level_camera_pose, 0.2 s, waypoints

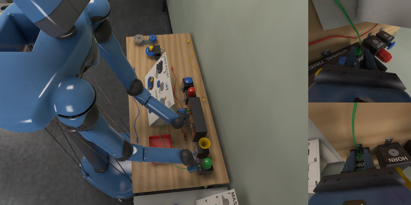R 240 1322 388, 37 93 4, -10 0 100, 26. L 200 1312 753, 29 66 70, -7 -71 70, 26. Base. Camera 1379, 0 85 53, 100 0 0
R560830347537593504490500600026 L550828438529566570493429570026 B500500500

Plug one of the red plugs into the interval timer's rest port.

R558826349536593504485501599026 L547818433524566571498427568026
